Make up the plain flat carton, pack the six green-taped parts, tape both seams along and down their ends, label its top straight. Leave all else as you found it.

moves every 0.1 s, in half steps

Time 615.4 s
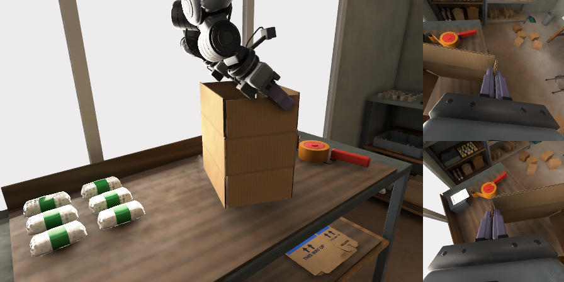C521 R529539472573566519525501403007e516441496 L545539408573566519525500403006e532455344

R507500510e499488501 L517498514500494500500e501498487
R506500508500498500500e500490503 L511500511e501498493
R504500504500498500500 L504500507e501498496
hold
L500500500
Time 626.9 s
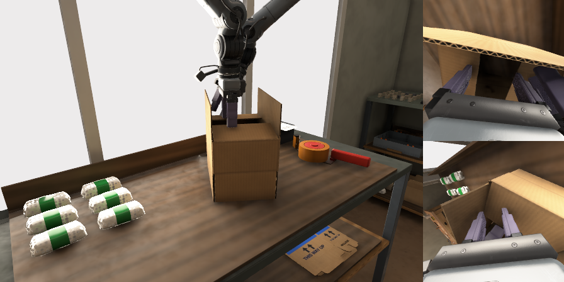C521 R504561475458584464572554544037e581455458 L512563454500600499490501599092e467444421

R503508506 L499530507
L500518503
R501504501 L500508500501500501503
hold
L500502500
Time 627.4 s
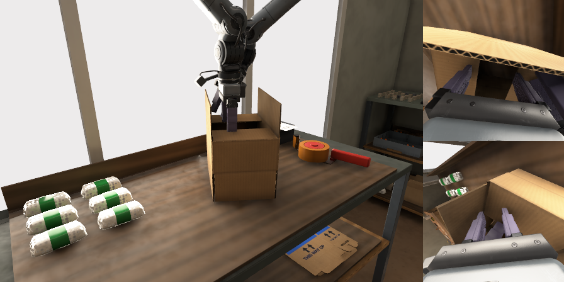C521 R504562475459584465572554544038e580455457 L512566455500600500489500599091e469447421

hold
hold
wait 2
R521450518500500500478
R543402533500502500463
R560394530503508497500
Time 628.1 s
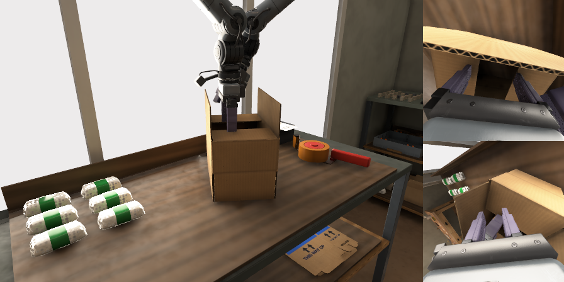C521 R509551479459584465572553544038e587447461 L512566455500600500489500599094e469447421

R569418503506516491500
R585452474511530486500
R598478451517540483500e640478491
R608488435520544480500e631486480
R607492434520546480500e609482475
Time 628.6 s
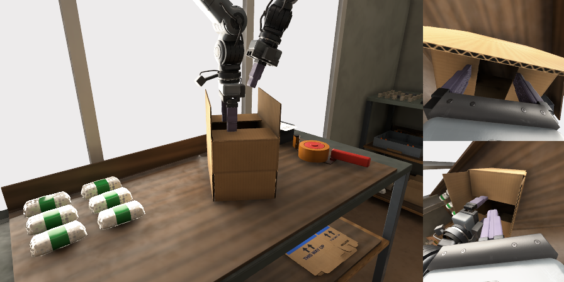C521 R534539471464593489589538525000e621436461 L512566455500600500489500599094e469447421

R584516440517538483500
R555542447511526489500
R512540467506512494500
R483522486501504499500
R459510496499500504500 L500504497499500499500
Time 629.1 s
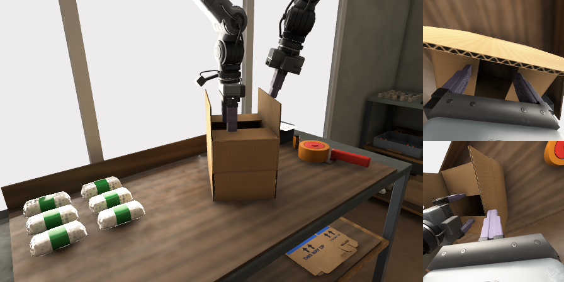C521 R545545460471596505596528508000e628439459 L512566455500600500489500599094e469447421

R450510496499500507500
R446522495499500510500
R449536495499500513500 L503502497
R458552495499500513500
R470560496500500511500e479542496
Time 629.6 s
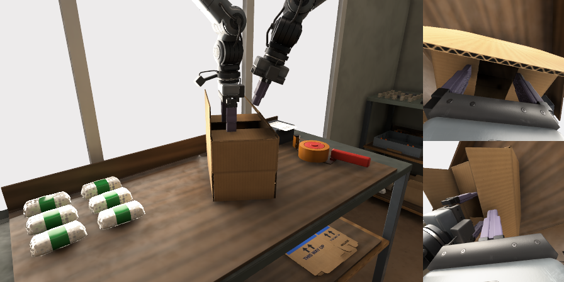C521 R531551460462592504592538507000e621446460 L512566455500600500489500599094e468447421

R486558497500498511500
R501550499500498508500
R510540498500500506500
R513532498499500504500
R513528498
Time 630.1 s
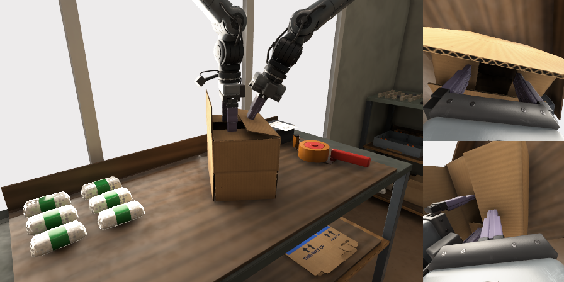C521 R529561460453588503588546507000e622454458 L512566455500600500490500599094e469447421

R511524497501500499500
R508518497
hold
hold
hold
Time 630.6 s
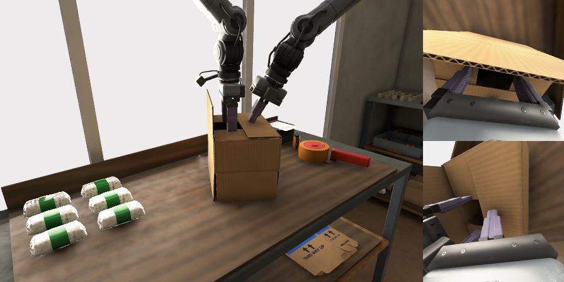C521 R529564460453588504588547507000e622455457 L512566455500600500490500599094e468447421

L500454492503472497466e460486495
L500406486507446496462e422468485
L497394486510436493500e423464484
L496412479508432491460e430470480
L487438468508426491463e435484475
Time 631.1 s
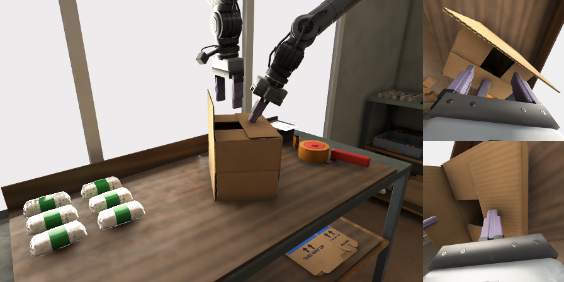C521 R530564460453588504588546507000e622455457 L512546452504600508446496584075e452440417

L480462461508422491473e440500472
L477480455510420490500e446514469
L474488452511420491500e453518471
L471492449511418491500e460520472
L473498454511422491500e469518478
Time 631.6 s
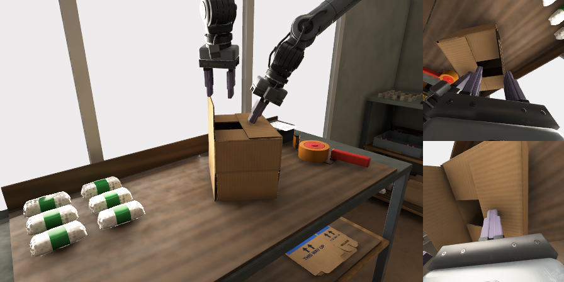C521 R530564460453588504588546507000e622455457 L505539440501598521403496523048e438443409

L484520468513444493500
L500540480514466494500
L515534490513484498500
L528518500511496500500
L541510504511500500500
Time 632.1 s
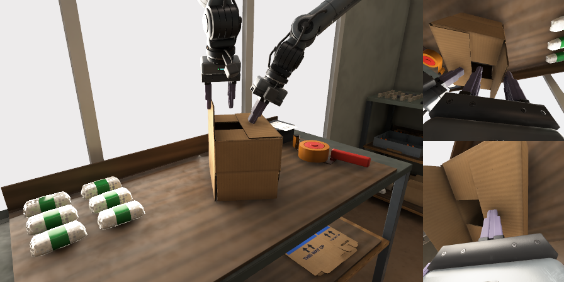C521 R530564460453588504588546507000e622455457 L506545435498595532400500493048e439451408

L545512502513500501500
L550520501513500501500
L550530501511500500500e538554501
L545540499513502498500e525570483
L537548500513500498500e517566477
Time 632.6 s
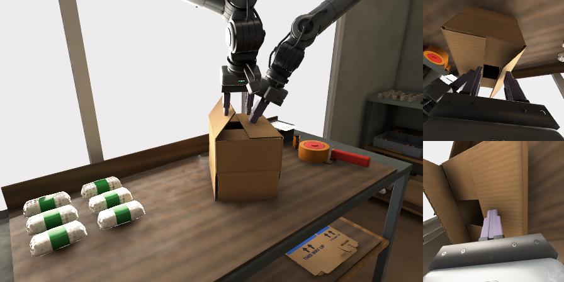C521 R530564460454589504589546507000e622455457 L517551436496590544400499493049e450462410

L525548500511500500500e508556474
L518546498510500498500e500544475
L511540497e497530480
L506534497e498518487
L503526497e497510492
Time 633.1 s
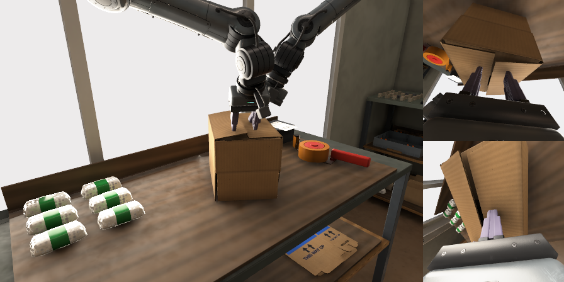C521 R530564460454588504588546507000e622455457 L522562436496586551400500492049e451473404

L501520499e494508492
Le496506493
L500508497
hold
hold
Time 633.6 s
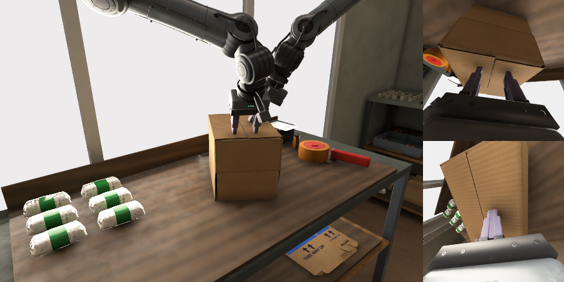C521 R530564460454589504588546507000e622455457 L522563436496586550400500492048e451474403

R503488497
R506470497499498499510
R517454500501498499507
R534450502504494499519
R569468506510490496500e558460489
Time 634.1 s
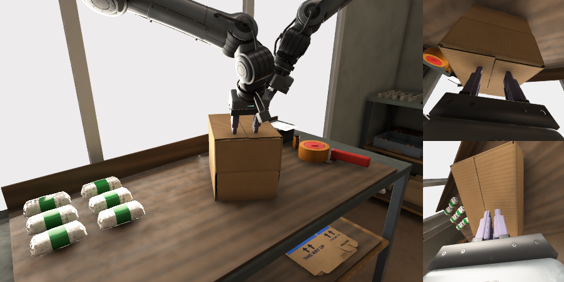C521 R536554460455589505589545511010e627449457 L522563436496586550400500492048e451474403

R601488509513486493525e572466478
R615498509513482493500e586476464
R616502510514482491540e593488451
R615512514517482491530
R611520519517480491522
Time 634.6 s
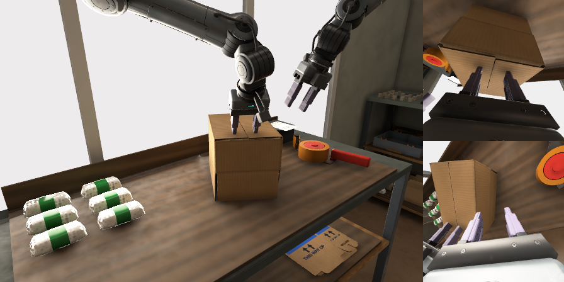C521 R567555464460591511588535532055e650443447 L522563436496586550400500492048e451474403

R604528526517480491500
R598536531517480491500e546512456
R594548539518478490500
R587558543518478490500
R580564550521478490500e501524493
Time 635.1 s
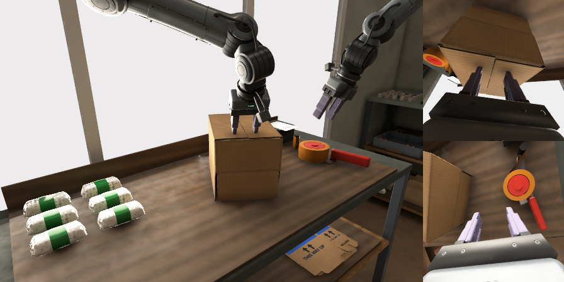C521 R593567474466592519582520554056e660445437 L522563436496586550400500492048e451474403

R578572551521478490500e496536493
R577574553520478488500e484538502
R574570553520478488500e476536510
R561556543517482491500e479532507
R544540529511486494500e483526506
